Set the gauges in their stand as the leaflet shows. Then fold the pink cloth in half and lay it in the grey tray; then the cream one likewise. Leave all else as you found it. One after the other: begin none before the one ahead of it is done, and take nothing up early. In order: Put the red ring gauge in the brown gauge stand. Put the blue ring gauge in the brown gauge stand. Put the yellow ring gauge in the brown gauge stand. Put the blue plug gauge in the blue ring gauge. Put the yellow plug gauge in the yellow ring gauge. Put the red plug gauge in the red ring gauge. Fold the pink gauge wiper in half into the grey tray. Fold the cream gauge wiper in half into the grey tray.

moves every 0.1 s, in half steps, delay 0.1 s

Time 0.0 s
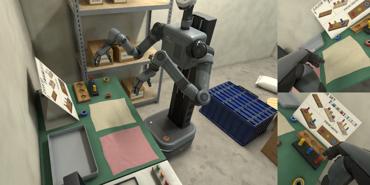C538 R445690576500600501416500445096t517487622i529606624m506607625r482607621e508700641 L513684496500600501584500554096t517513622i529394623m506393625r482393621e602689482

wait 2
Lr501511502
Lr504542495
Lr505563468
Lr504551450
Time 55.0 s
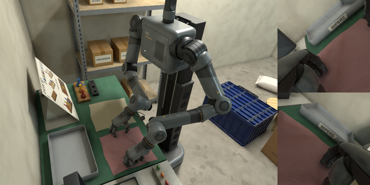C538 R483726442500600499407499462051t517506623i526574624m506573624r487540566e493677540 L502726397499600500593501538049t516495623i526429624m506430624r487460567e607662436

R489506496i500496500m500496500 L495508495m500503501
R489506496i499494500m500495501 L493508493i500503501m500503501
R489506498i500495500m500496500 L493508493i500502501m500503501
R491506497i500495500m500496500 L493508495i500503501m500504501
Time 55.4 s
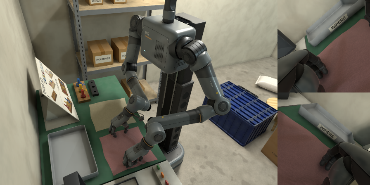C538 R482726441499600499407499462044t516507623i525568625m506567624r487540566e492677540 L501726396499600500593501537043t517494623i525435624m506435624r487460567e605663435

R491506497i500495500m500495500 L495508495i500503500m500504500
R491506497i500495500 L495508493i500503500m500504500
R491506497i500495500m500496500 L495508493i500503500m500504500
R491506497i500495500m500496500 L495508495i500502501m500504501
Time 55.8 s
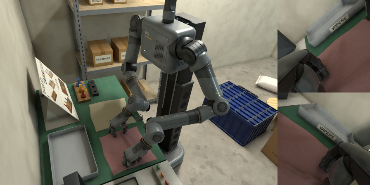C538 R480726440499600499407499462038t517508623i525562625m506562624r487540566e492676539 L499726395499600500593501538037t517494623i525440624m506441624r487460567e604663435

R491506497i500495500m500496500 L495508495i500502501m500503501
R492506499i500495500m500496500 L495508495i500502501m500504501
Ri500495500m500496500 Li500503501m500504501
Ri500495500m500496501 Li500503501m500504501
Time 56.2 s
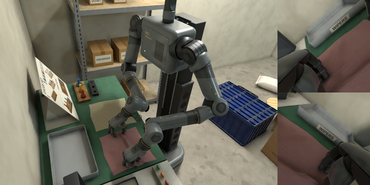C538 R479726440499600499407499462031t517508623i524556625m506556624r487540566e491676539 L498726395499600500593501538031t517493623i524446624m506446624r487460567e603663434

Ri499494500m500496501 Li500504500m500505500
Ri499493499m500495500 Li500504499m500500499
Rt500506501m500499500 Lt500487500m500503499r500500499
Rt501517499i500494498m500495497r500500499 Lt501477498i499506498m500507497r500500497
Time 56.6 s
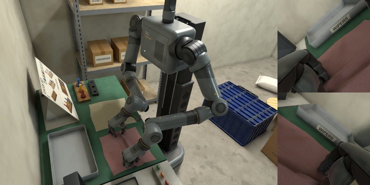C538 R479726439499600499407499462025t517509623i524550625m506553625r487540566e491676539 L497726395499600500593501537026t517492623i524450624m506449624r487460567e603663434

Rt501527496i499491496m500490494r500500497 Lt502467494i499512495m500512494
Rt502533493i499487494m500485493 Lt502467493i499514494m500512494r500500497
Rt502526493r500500497 Lt502476494i499510496r500500497
Rt502516495m500493498r500500497 Lr500500497
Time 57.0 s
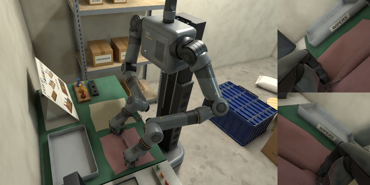C538 R480726440500600499408499462000t517532621i523542621m506541619r487540564e491676539 L499726395500600500593500538000t517473622i523457622m506459620r487460563e603663434

Rt502514496i500494497m500497500 Li499508496m500504498r500500497
R498500498r500500497 L497504496i499507497m500503499r500500497
R498498498t502513497i500494497m500499500 L497500496t501482495
R498496498t502512497r500501497 L496498499i499506497r500499497
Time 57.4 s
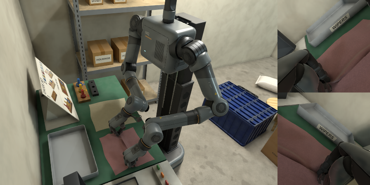C538 R479726440500600500407499462000t517534621i523543622m506539620r487540560e491676539 L499726395500600500593500538000t517472622i523456623m506459621r487460560e603663434

R498494500t502511497i500494497m500499499 L498496498m500503498
R500494500r500501498 L502494500t501484495
R502492500m500499499r500501499 L502492500t501485496r500499499
R502486500r500501499 L500488500
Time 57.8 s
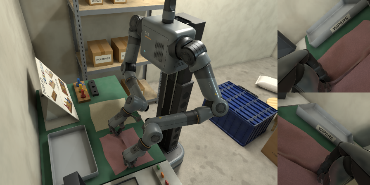C538 R479725440499600500407499462000t517535622i523544623m506540620r487542557e491676539 L498725395500600500593500538000t517471622i523455623m506459621r487459557e603663434

R500482500t501510497r500501499 L500482500r500499499
R498476502 L502474498m500503498
R499470504 L502470498i499507497
R499470504 L500470500
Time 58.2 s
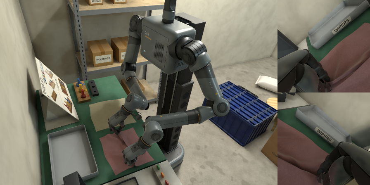C538 R479720440499600500407499462000t517535622i523545623m506540620r486543556e491676539 L498719394500600500593500538000t517470623i523455623m506458621r486457556e605661433

R500476502t501509497 L502476498
hold
Ri500497498m500503500 L500498500
R500500500 L500500500
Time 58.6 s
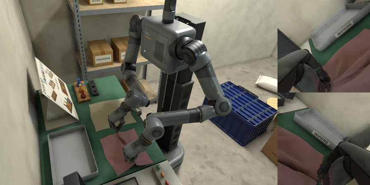C538 R479716440499600500407499462000t517535622i523545623m506540620r486543556e491676539 L499716394500600500593500538000t517470623i523455623m506458621r486457556e605660432

Rt501508498i500497498
R500504500t501504499i500501500m500505502r500500501 L500510502
R500514498t500492501i501512502m500514503r500499505 L498528502
R502518498t499481502i503527502m500532505r500500507 L497538505
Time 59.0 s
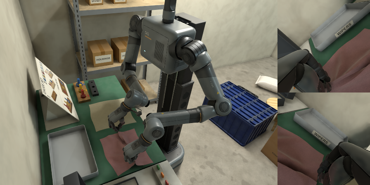C538 R479717440499600500407499462000t517536621i524548623m506545621r486543557e491676539 L499718394500600500593500538000t517470623i523455623m506458621r486457556e605661433

R502518498t499479502m500525503r500498508 L497538505
R500514498i501514500m500516501r500498506 L498528502
Rt500494500i501509499m500509499 L498512502
L500504502
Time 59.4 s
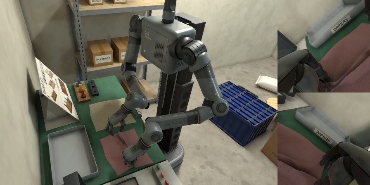C538 R479721440499600500407499462040t516516623i526573625m506573625r487540566e491676539 L498724395500600500593500538000t517470623i523455623m506458621r486457556e603663434

hold
Rm500501500
hold
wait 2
R500504500
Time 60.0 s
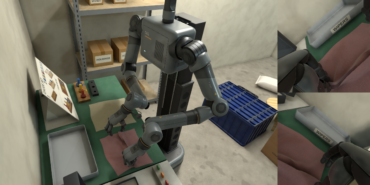C538 R479720440499600500407499462046t516515623i526578624m506578624r487540567e491676539 L498724395500600500593500538000t517470623i523455623m506458621r486457556e603663434

R500510500
R500514500
R500516500
R500512500
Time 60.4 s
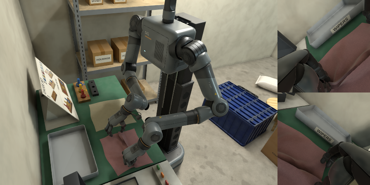C538 R479724440499600500407499462046t516515623i526578624m506578624r487540567e492676539 L498724395500600500593500538000t517470623i523455623m506458621r486457556e603663434

hold
hold
hold
R498506498
R493516495
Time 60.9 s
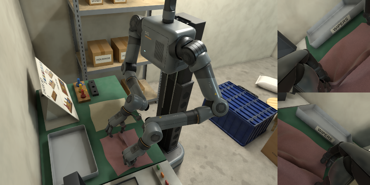C538 R479724440499600500407499462046t516515623i526578624m506578624r487540567e492676539 L498724395500600500593500538000t517470623i523455623m506458621r486457556e603663434

R493518495
R498514498498500500500
R498512500
hold
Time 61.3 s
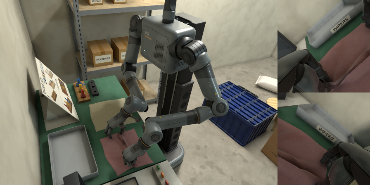C538 R478726439500600499408499462047t515514623i526578624m506578624r487540567e492676539 L498724395500600500593500538000t517470623i523455623m506458621r486457556e603663434

R498510500t502502501
hold
Rt503503501
hold
hold
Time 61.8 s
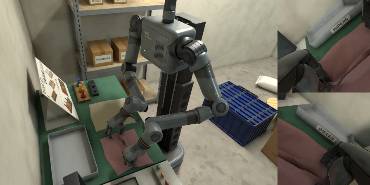C538 R478726439500600499408500462047t515515624i526578624m506578624r487540567e492676539 L498724395500600500593500538000t517470623i523455623m506458621r486457556e603663434

Rt503503500
R500510500500500500500t503504500i500498500m500498500
Rt502506500i500496500m500495500
R498510500
Rt501506500i500496500
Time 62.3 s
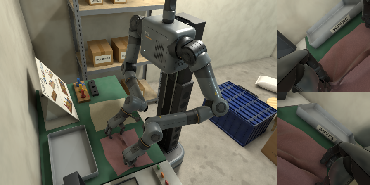C538 R478726439501600499408500462044t515515624i526575624m506576624r487540567e491676539 L498725395500600500593500538000t517470623i523455623m506458621r486457556e603663434

Rt501501500i500496500m500495500
Ri500496500m500495500
Ri500496500m500495500
Ri500496500m500495500
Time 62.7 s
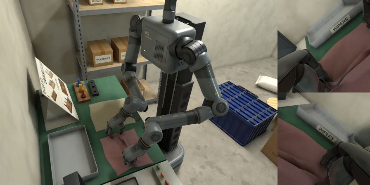C538 R478726439501600499408500462041t515514624i526570624m506572625r487540567e491676539 L498725395500600500593500538000t517470623i523455623m506458621r486457556e603663434

Ri500496500m500495500
Ri500496501m500500499
Ri500496501
Ri500495500
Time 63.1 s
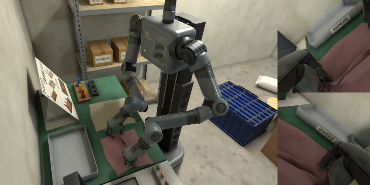C538 R478726439500600499408500462038t515514624i525566625m506571624r487540567e491676539 L498725395500600500593500538000t517470623i523455623m506458621r486457556e603663434

Ri499493500m500501501
Ri499494499
Rt502513498i499492497m500496499r500500499
Rt503524496i499487496m500490497r500500497
Rt504532492i499485494m500487495
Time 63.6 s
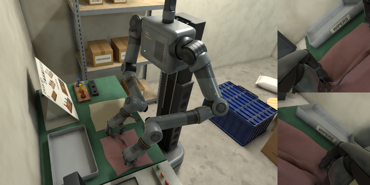C538 R478726439501600499408500462028t516518623i524557623m506568623r487540565e492676539 L498724395500600500593500538000t517470623i523455623m506458621r486457556e603663434

Rt504529493m500490497r500500497
Rt502519494i499492498m500492498r500500497
Rr500500497
Rt502516495i499490498m500495500r500500497
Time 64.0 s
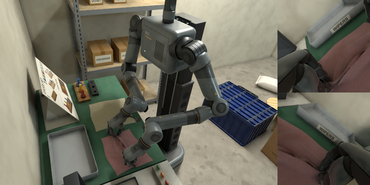C538 R478727439500600499408500462001t517537620i524552623m506556620r487540561e492676539 L498725395500600500593500538000t517470623i523455623m506458621r486457556e603663434

Rt502516495i499487496m500495500r500500497
Rt503517494i499486496m500495499
Rt503518493i499485495m500495499r500501498
Rt503519493i499484495m500494499
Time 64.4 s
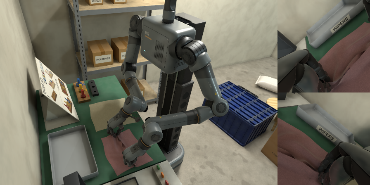C538 R478726439500600498408499462000t516537621i524551624m506552620r487540558e491676539 L498725395500600500593500538000t517470623i523455623m506458621r486457556e603663434

Rr500501499
R503506504t504518494m500496499r500501499 L500500500
R503504504t504517494r500501499 L500496498
R501502504i499486494r500501499 L500496498
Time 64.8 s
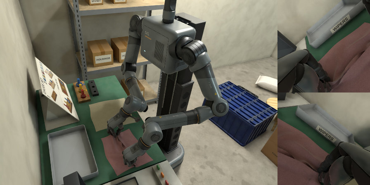C538 R478726439500600498408499462000t516538622i524550625m506551622r487542557e491676539 L498724395500600500593500538000t517470623i523455623m506458621r486457556e603663434

R501500504502500500500t503516495i499487495r500501499 L500494500
Rt503515495m500496499 L500494500
R502496502 L500494500
R502490502 L500490500
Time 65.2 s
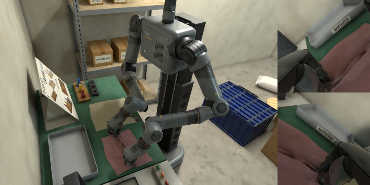C538 R478725439500600499407500462000t515538622i524549624m506550622r486543556e492676539 L498723395500600500593500538000t517470623i523455623m506458621r486457556e604663434

R500484500m500496498 L500486500
R498478500 L500480500
R498472502 L500474500
R499470504 L502472498
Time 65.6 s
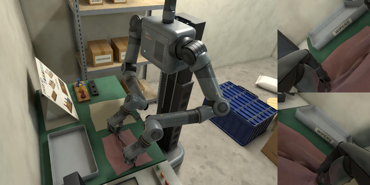C538 R478721439500600499408500462000t515538622i524549624m506550622r486543556e491676539 L498719395500600500593500538000t517470623i523455623m506458621r486457556e605662433

R498472502i499489496 L502472498
R498482502 L500484498
R500494500 L500496500
hold
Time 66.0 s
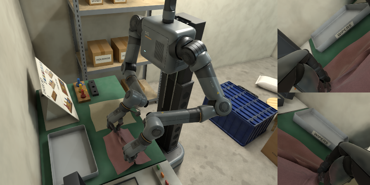C538 R477717440500600499407500462000t515538622i524549624m506550622r486543556e491676539 L498715394500600500593500538000t517470623i523455623m506458621r486457556e605660432

hold
hold
R490470500 L488470500
R477438498 L475438498
R465424496e477490484 L463424496
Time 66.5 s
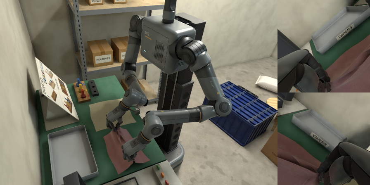C538 R475710439500600499407500462000t515538622i524549624m506550622r486543556e490676538 L496709394500600500593500538000t517470623i523455623m506458621r486457556e604660429

R454424494500500502500e470486481 L452424494
R440426492499500504500 L438424492499500504500
R425430490497502509500 L423428491495502509500
R415436490496502511500e455478485 L413436488496502511500
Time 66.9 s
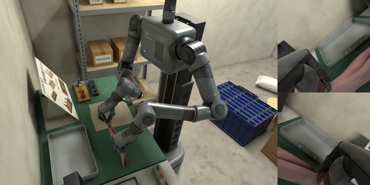C538 R460692437495600498407495463000t515538622i524549624m506550622r486543556e483673534 L480691392496600498593505537000t517470623i523455623m506458621r486457556e593659422

R409444487496502511500e429466490 L406446485496502511500
R402456482494502511500e406452496 L400458482494502511500
R399468477494500511500e402440498 L397470477494500511500
R396482471494500511500e422442497 L396484471494500513500
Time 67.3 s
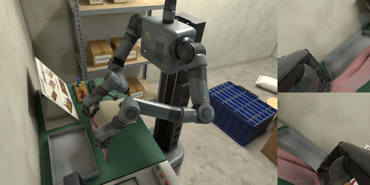C538 R441685434488599495408487464000t515538622i524549624m506550622r486543556e465663533 L460683388489599495592512536000t517470623i523455623m506458621r486457556e574659416

R395492469494500513500e452456492 L397494469494500515500
R397502467492500514500e471468485 L399504466494500515500
R401510464492500514500e479468481 L401512464494500515500
R405514465494500513500e480464477 L405516465492500514500
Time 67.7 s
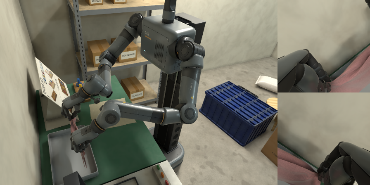C538 R417685426479597490409477465000t515538622i524549624m506550622r486543556e457654529 L438683381479597491591523535000t517470623i523455623m506458621r486457556e555658415

R411516466494500511500e487466472 L411518468494500513500
R426518472495500507500 L426518472495500509500
R443520477 L443520475
R456528479498500502500 L454526479
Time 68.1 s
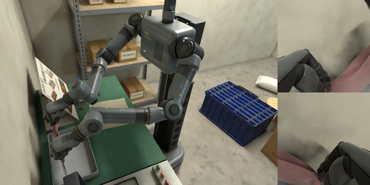C538 R400688420474596488411471465000t515538622i524549624m506550622r486543556e456647522 L420686374474596489590529534000t517470623i523455623m506458621r486457556e539653417

R464536482 L462534482
R484546491 L482546491
R506554501 L506554501
R524556510 L524556510
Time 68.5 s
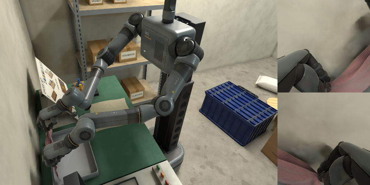C538 R395697418473596488411471466000t515538622i524549624m506550622r486543556e459646517 L416696373474596488589529534000t517470623i523455623m506458621r486457556e533652420

R533554515 L533552513
R541556517 L540556518
R544558521 L544558519500500502500
R546556521e509530527 L548556520
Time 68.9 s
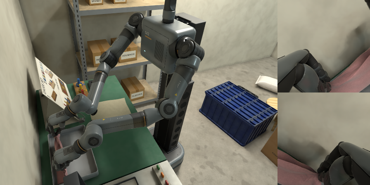C538 R404709421473595488411470466000t515538622i524549624m506550622r486543556e462653521 L424708376473596488589530534000t517470623i523455623m506458621r486457556e541660423

R546552521 L548550520
R544544521 L546544521500500498500
R544538519502500498500 L544538519
R542534519 L541534517502500498500
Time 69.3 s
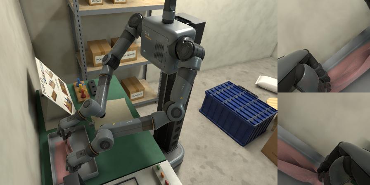C538 R414719426473596488411471465000t515538622i524549624m506550622r486543556e464659526 L434718380473596488589529534000t517470623i523455623m506458621r486457556e551666426

R539530516502500498500 L539530516
R522516510 L524516510
hold
L498500500
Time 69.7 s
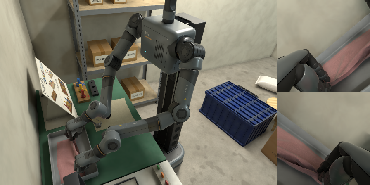C538 R419723428474596489411472465000t515538622i524549624m506550622r486543556e466661529 L440722383474596489589529535000t517470623i523455623m506458621r486457556e556668428

L498502500500500498500
R500500500
hold
Rt503515495i499490496 Lt502486496i500506497m500503499
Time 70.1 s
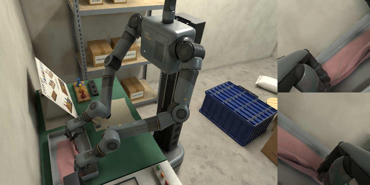C538 R419723428474596489410472465000t515538622i524549624m506550622r486543556e466661529 L439722383475596489590528535000t517470623i523455623m506458621r486457556e555668428

Rt503508497i500497498m500503500r500499502 Lt501491497i500498500m500495501r500501503
R502500500t502494500i501511501m500514502r500497506 L502498502t501501500i501485503m500486502r500501505
R502498502t502485501i502522500m500519502r500499507 Lt500508501i502474502m500476503r500503507
R502496502t501483501i502521500m500517502r500500507 L502498500t500511502i502477501m500480502r500502507
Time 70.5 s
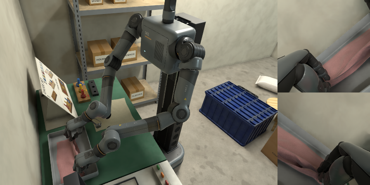C538 R420723428474596489410472465018t517529623i525563625m506566624r487541562e466661529 L440722383475596489590528534019t517474623i525437625m506440624r487460562e556669428

R502496502t500488501i501513500r500500505 L502496500m500484501r500500506
Rt500495501i501506500 L502496502t500503500m500491500r500499503
R502498502 Li500498500
R502492502 L502494502
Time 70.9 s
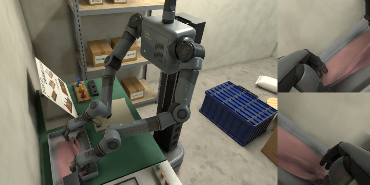C538 R420723429475596489410472465034t517521624i526572625m506572625r487540566e466662529 L440721383475596489590528535033t517478623i526428625m506428624r487459566e556669428

R500466502t500501500 L502466502
R505438503t500499500i500501500m500502500e479492518 L507442505t500502500i500498500m500498500
R521432517t500494500i501507500m500507500 L526440520t500508500i501492500m500492500
R543444535t500489500i501510500m500511500 L547452541t500511500i501490500m500490500
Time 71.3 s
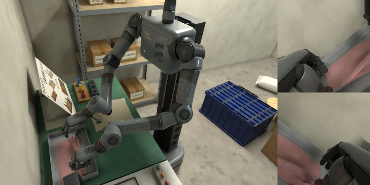C538 R422712430474596489411472465038t517520624i526574625m506574625r487540566e463661534 L442712385474596489590528534039t517481623i526425625m506425624r487459566e561668426

R564468556 L567474558i501492500
R577490570 L573494573m500496500
R573506583502500498500e513528579 L567506584501500496500e573516538
R562512593503500493500i500501500e510520583 L554510592503502493500e557512539
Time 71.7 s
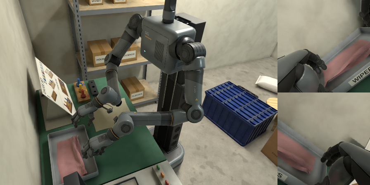C538 R437708444475596488410472465055t517511624i527582625m506583625r487540566e465667549 L458708400475596489590527535056t517489623i527417625m506417624r487459566e578672433

R549518599504502489500e513516587 L539514599506502489500
R538520603506504487500e515510589 L530516603508502486500
R530520606508504486500e515502591 L522518604506504485500
R529520609508502486500e516494595 L520520606506504485500
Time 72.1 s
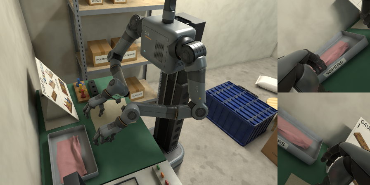C538 R447711467483598492408482466056t517510624i527583625m506583625r487540566e468669569 L465711422484598493592518534056t517490623i527417625m506417624r487459566e584675443

R527520609508502486500e516488597 L520518606506504487500
R526520607508504486500e518480594 L518516605506502487500
R526520605508504486500e520472592 L517518603506502485500
R526522603506504487500e521464590 L517520599506504487500
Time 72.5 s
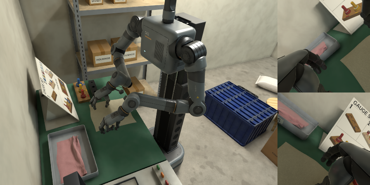C538 R454716493495600498406494468056t517510624i527583625m506583625r487540566e472665590 L470716448495600498594505532056t517490623i527417625m506417624r487459566e585678452

R523526587504502489500 L518524584504502489500
R522528567505502493500 L517528564503502493500
R519532550 L516532548
R516534536 L512532534
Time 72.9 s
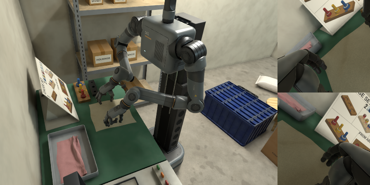C538 R458721506499600500405499469056t517510624i527583625m506583625r487540566e476659603 L474721460499600499595501531056t517490623i527417625m506417624r487459566e586679459

R508522521 L508522521
R503508506
hold
hold
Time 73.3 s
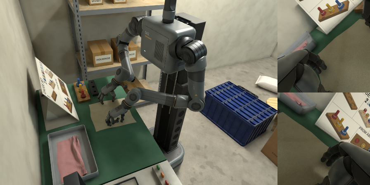C538 R459724509499600500405499469056t517510624i527583625m506583625r487540566e478658605 L475724463499600500595501531056t517490623i527417625m506417624r487459566e587679461

hold
hold
R505504507500504500500 L498504502500504498500
R515512516500510500500 L493512507500512498500
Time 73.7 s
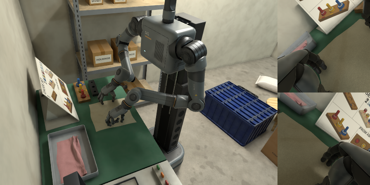C538 R460724510499600500405499470056t517510624i527583625m506583625r487540566e478658605 L475724463500600500595501530056t517490623i527417625m506417624r487459566e587679460

R517516515500512500500 L493516507500512500500
R510514509 L497512505
R503512504 L501512504i500498500
hold
